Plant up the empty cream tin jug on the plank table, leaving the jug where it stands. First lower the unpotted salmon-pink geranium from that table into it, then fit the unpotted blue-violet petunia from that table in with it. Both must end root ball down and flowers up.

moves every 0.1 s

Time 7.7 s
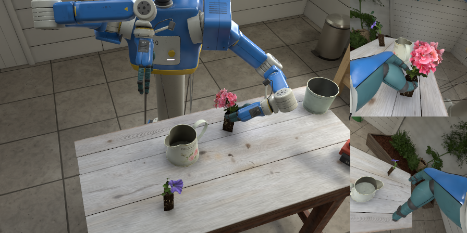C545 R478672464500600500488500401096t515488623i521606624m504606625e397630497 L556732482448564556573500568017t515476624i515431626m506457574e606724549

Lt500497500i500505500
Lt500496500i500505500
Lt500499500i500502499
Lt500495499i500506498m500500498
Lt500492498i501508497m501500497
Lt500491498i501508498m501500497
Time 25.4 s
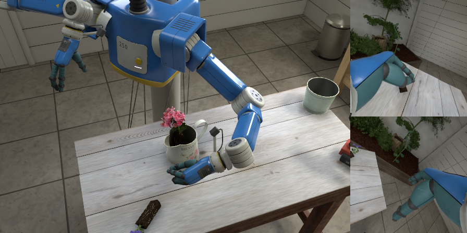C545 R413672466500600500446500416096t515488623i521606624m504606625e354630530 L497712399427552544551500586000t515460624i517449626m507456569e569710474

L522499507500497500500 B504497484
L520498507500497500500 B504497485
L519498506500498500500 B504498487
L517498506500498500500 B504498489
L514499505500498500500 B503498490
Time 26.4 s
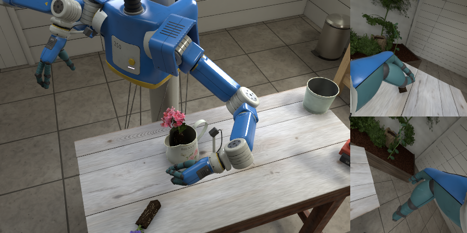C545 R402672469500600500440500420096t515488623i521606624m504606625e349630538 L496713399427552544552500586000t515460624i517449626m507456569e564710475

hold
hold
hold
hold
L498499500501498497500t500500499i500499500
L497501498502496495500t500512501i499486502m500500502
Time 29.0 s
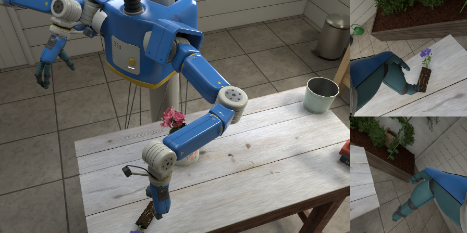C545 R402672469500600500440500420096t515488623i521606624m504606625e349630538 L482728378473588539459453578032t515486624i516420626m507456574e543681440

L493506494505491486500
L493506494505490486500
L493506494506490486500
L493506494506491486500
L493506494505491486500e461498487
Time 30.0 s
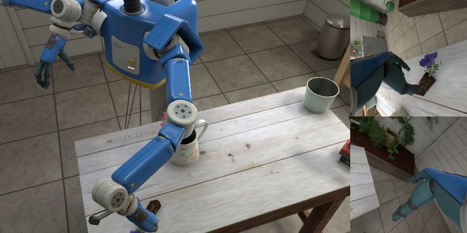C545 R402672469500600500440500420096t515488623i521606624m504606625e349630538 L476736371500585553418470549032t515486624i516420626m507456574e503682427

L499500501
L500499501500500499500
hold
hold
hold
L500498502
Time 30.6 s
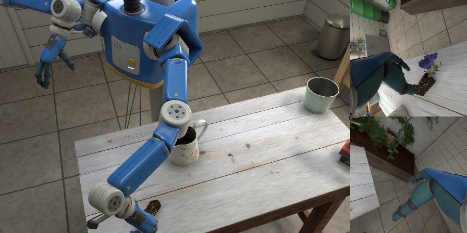C545 R402672469500600500440500420096t515488623i521606624m504606625e349630538 L476736370502584554416472547032t515486624i516420626m507456574e500682427

L499502503
L498510505499500500500
L496518507
L495522508499500501500
L495523507t501498500i500502500
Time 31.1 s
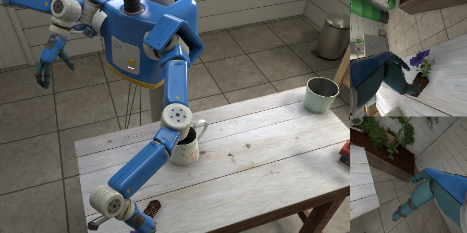C545 R402672469500600500440500420096t515488623i521606624m504606625e349630538 L474745373501585553417472547032t515486624i516421626m507456574e501686428

L495520506499500501500t501494500i500506500m500500499
L496516505499500500500t500499500i499502500m500500501
L496510503t500495499i500505499m500501500
L498505502t499500500i500500499m500500501
L500501502i500499500
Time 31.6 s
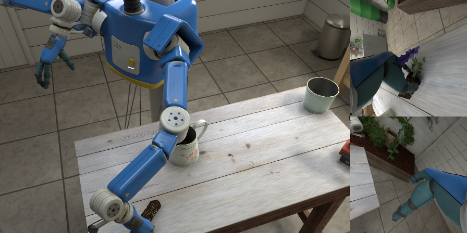C545 R402672469500600500440500420096t515488623i521606624m504606625e349630538 L473752374501585552417472548025t515481624i515426625m507456574e499690429

Lt500501501i500498501
hold
Lt500495500i500504500
Lt500494500i500505500
Lt500494500
Lt500495500i500505500
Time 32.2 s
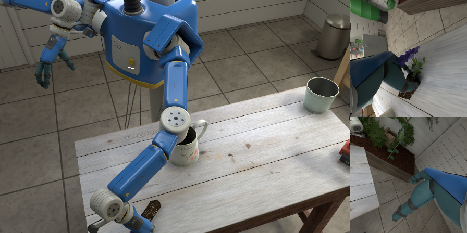C545 R402672469500600500440500420096t515488623i521606624m504606625e349630538 L473752374502586552417473548019t515477625i515429625m507456574e499690429

Lt500495500i500505500
Lt500499500i500501500
Lt500496499i501504499m499500499
Lt501492498i502508498m500500497
Lt501489497i502510497
Li501510498m500500497
Li501510498m500500497
Lm500500497
Lm500500497
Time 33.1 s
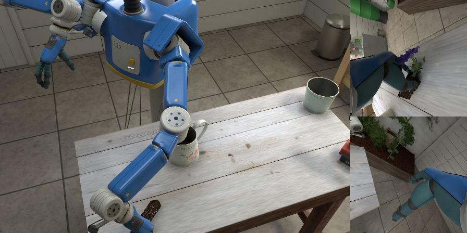C545 R402672469500600500440500420096t515488623i521606624m504606625e349630538 L473752374501585552417472548015t515473624i515432625m507456569e500690429

hold
Lm500500497
Lt501493499i501507499m500500497
Lt501496499i501505499
hold
Lt501494499i501506499
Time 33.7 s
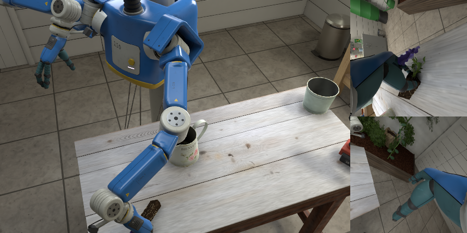C545 R402672469500600500440500420096t515488623i521606624m504606625e349630538 L473752374501585552417472548015t515474624i515432625m507456565e500690429

Lt501495499i501505499
Lm500500501
Lt501494499i501506499
Lt501492499i501507499
Lt501491498i501508498m500499499
L499498502499501502500t501490498i501510498m500499498
L498496503499503504500t501490498
L499493504498505507500t501493499i501507499
L498490506496507509500t501496499i501504499
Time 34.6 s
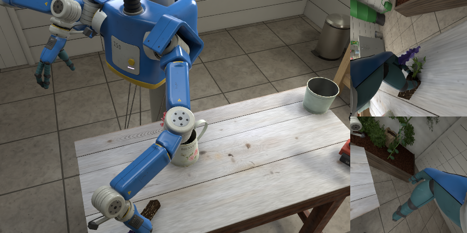C545 R402672469500600500440500420096t515488623i521606624m504606625e349630538 L472751374499586550420468552015t515474624i515432625m507455564e505690429

L498488507496507511500m500501502
L497488506496508512500
L497488506496508512500
L498488506496508511500m500500501e525494505
L498489506496508511500m500500501e525493506
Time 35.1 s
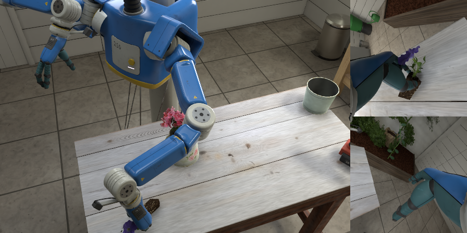C545 R402672469500600500440500420096t515488623i521606624m504606625e349630538 L470746377487589544437458565015t516474624i515431625m507456566e520689431

L499489507496508512500
L500490507496508512500
L501490507496508511500
L501491508496508511500
L501491507496508512500
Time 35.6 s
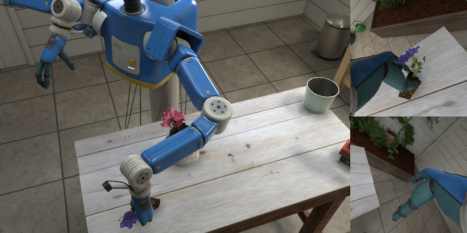C545 R402672469500600500440500420096t515488623i521606624m504606625e349630538 L470742380475588540457453577015t516474624i515431625m507456566e534686436

L501491507496509512500
L502491507496509512500
L503492507496508511500
L503492507496508511500
L504493508496508512500
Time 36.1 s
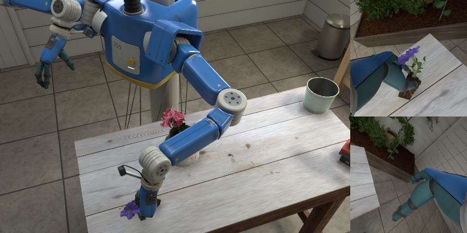C545 R402672469500600500440500420096t515488623i521606624m504606625e349630538 L470738383463584539481452586015t516474624i515431625m507456566e546683443

L504493508496508512500
L505493507496508511500
L505493507496508511500
L505494507496508512500
L505494507496508512500
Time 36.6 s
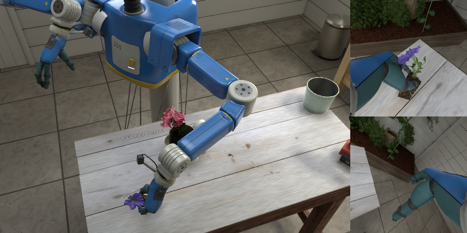C545 R402672469500600500440500420096t515488623i521606624m504606625e349630538 L472735386451578539504457590015t516474624i515431625m507456566e556681450

L506495507495509512500
L507496507495509511500
L507497507496508511500
L507497507496508511500
L507497507496508512500
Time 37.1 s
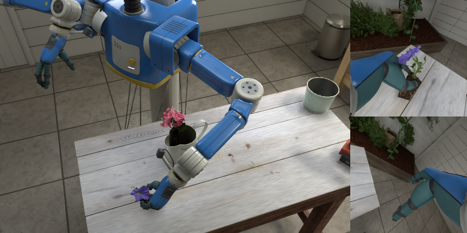C545 R402672469500600500440500420096t515488623i521606624m504606625e349630538 L476733389442570542527468591015t516474624i515432625m507456566e562686458

L508497506496508512500
L509498506496508512500
L508499506496509511500
L508500506496509511500
L508500505496509511500
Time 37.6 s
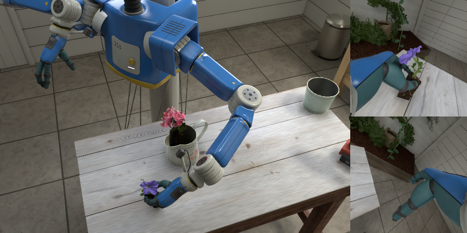C545 R402672469500600500440500420096t515488623i521606624m504606625e349630538 L480732392435560546546483587015t516474624i515432625m507456566e562699464

L508500505496508511500
L508500505496508511500t499494499i500506499
L507500505496507510500t499492499i500507499m500500499
L505500504497506507500i501508498m500499498
L503500503498504504500t500490498i501509498m500499498
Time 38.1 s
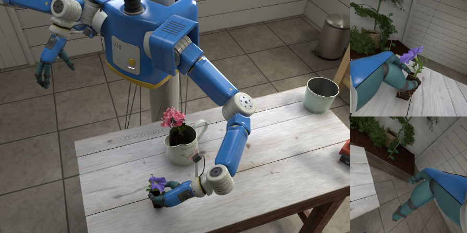C545 R402672469500600500440500420096t515488623i521606624m504606625e349630538 L484733394431551551559499581015t516474625i515432625m507456565e559710466

Lt500490497i502510497m500499498
hold
hold
Li501510498m500500499
L500494501
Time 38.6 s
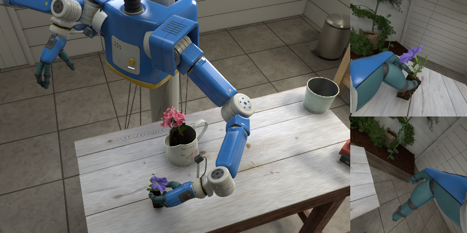C545 R402672469500600500440500420096t515488623i521606624m504606625e349630538 L484733394431550552560500580015t516473624i516432625m507455563e558710466

L500485501e503492498
L500474502t500492498i501509498e506487497
L502467505500501500500t500496499i500506499e507484497
L506465510501504501500i500505499m500501502e507485499
L512464517501508501500
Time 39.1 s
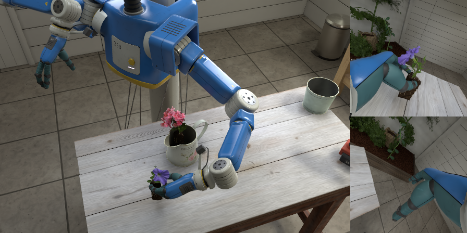C545 R402672469500600500440500420096t515488623i521606624m504606625e349630538 L486720396432550554562500578016t515474624i515432625m507455563e561704465

L517466523501511501500t501493499i502507499
L521468528502513501500t501492499
L523469531502515501500t501491498i501509498m500499499
L523470532502515501500t501490498i501510497
L522470533502515501500e508487505
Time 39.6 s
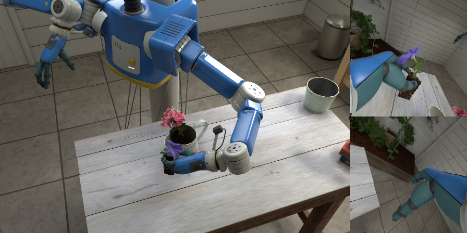C545 R402672469500600500440500420096t515488623i521606624m504606625e349630538 L497704410446547570579499562015t515474624i515432625m507455564e566697468

L522471534502516502500m500500499e507489505
L519474537501516502500e507492507
L514479541501515501500
L505488544502512501500
L495499543502508501500
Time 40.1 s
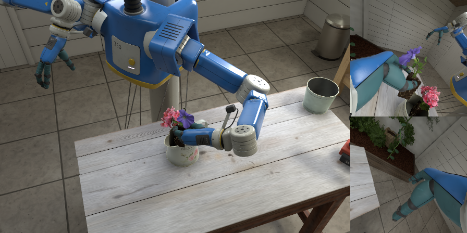C545 R402672469500600500440500420096t515488623i521606624m504606625e349630538 L506693431465544583592500539015t515474624i515433625m507455563e571694474

L491505536501505501500
L492506525500503500500
L495503514500502500500
L497500506
L499499502
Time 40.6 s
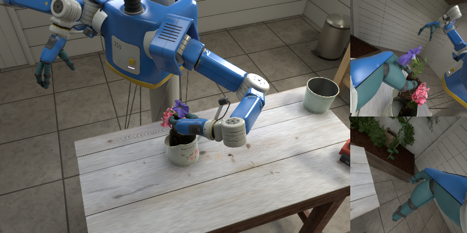C545 R402672469500600500439500420096t515488623i521606624m504606625e349630538 L503695442469543585594500534015t515474624i515433625m507455563e573699480

hold
hold
L500502504498498499500
L500505505497497499500
L500510505497498499500e503502509
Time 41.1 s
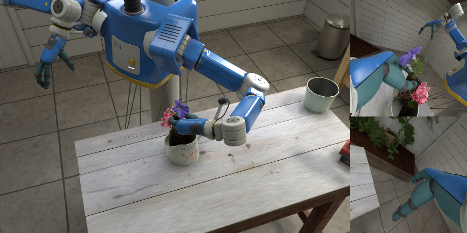C545 R402672469500600500440500420096t515488623i521606624m504606625e349630538 L503697443468545583593500536015t515474624i515433625m507455563e573699482

L500513504497499499500
L500515503
L500515501
L500515501
L500515501
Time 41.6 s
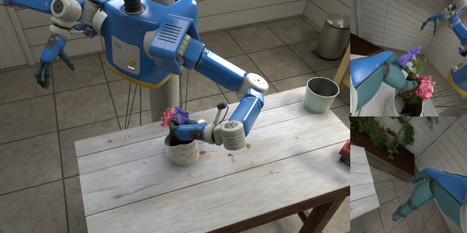C545 R402672469500600500440500420096t515488623i521606624m504606625e349630538 L503706443468548582593500537015t515474624i515433625m507455563e573702485

L499514502
L499511502t502491498i501508498
L500506502t502495499i500504499
Li500503499m500501502
Lt501496499m500501503
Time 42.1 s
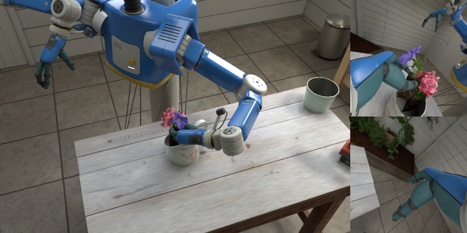C545 R402672469500600500440500420096t515488623i521606624m504606625e349630538 L503711444468548582593500537015t516474624i515432625m507455563e572704486

L500498501
L500499501t500496499m500500502
L499507501500499500500
L499517500
L500524500
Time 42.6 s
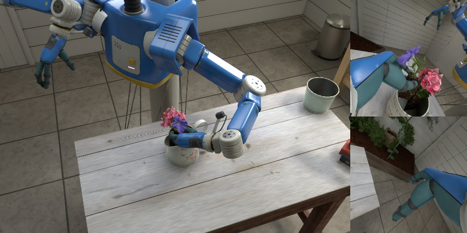C545 R402672469500600500440500420096t515488623i521606624m504606625e349630538 L503716443467547582593500538015t516474624i515432625m507456566e572706487

L500526500t500495499i501505499e497507502
L499522500t500494499i501506499
L499517501t500493499i501507499m500500499
L500512501t501496499i501505499
L500509502
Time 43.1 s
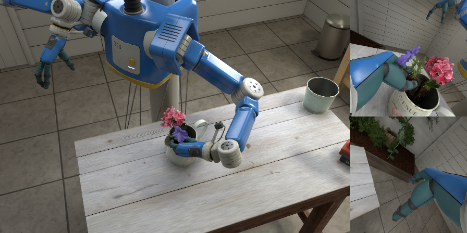C545 R402672469500600500440500420096t515488623i521606624m504606625e349630538 L503727443467547582593500538015t515474624i515432625m507456565e570709487

L500504502m500500501
hold
hold
Lt500496500i500503500
Lt500499500i500501500
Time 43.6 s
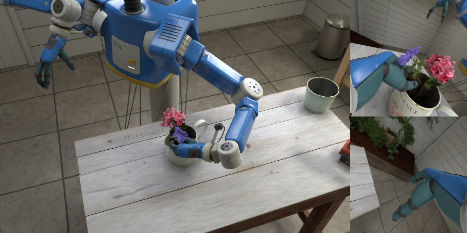C545 R402672469500600500440500420096t515488623i521606624m504606625e349630538 L503728443467548581593500538016t515474625i515432625m507456566e570710488

L500499501t500501500i500499500
Lt500503500i500497500
Lt500504500i500496500
hold
hold
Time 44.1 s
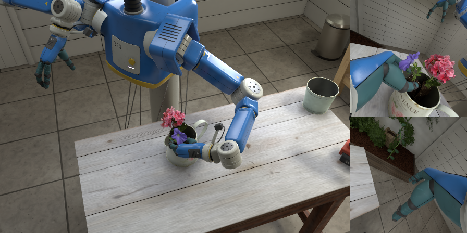C545 R402672469500600500440500420096t515488623i521606624m504606625e349630538 L503728443467548581593500538021t515479625i516429625m507456566e570710488

hold
hold
Li500498500
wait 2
L500498500i499498500
L501495496
L503492492499500500500
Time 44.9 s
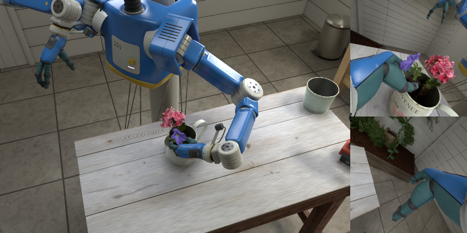C545 R402672469500600500440500420096t515488623i521606624m504606625e349630538 L503727441467548581593500538023t515479625i515427625m507456566e570710487

L504492490
L505491489t500501500i500501500m500500501
L507488486i500501500m500501504
L508486483t500506500i500495500
L509484478t500512500i500488501m500500504
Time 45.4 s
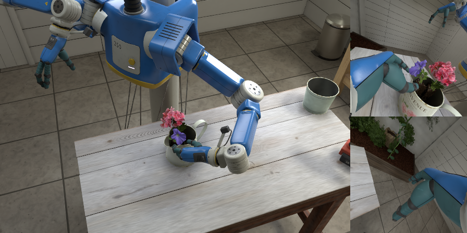C545 R402672469500600500440500420096t515488623i521606624m504606625e349630538 L507722433467548581593500538027t515483625i515424625m507457570e569707481

L510482475m500500504
L512480471i500493500
L512479470
L510481475
L507487484
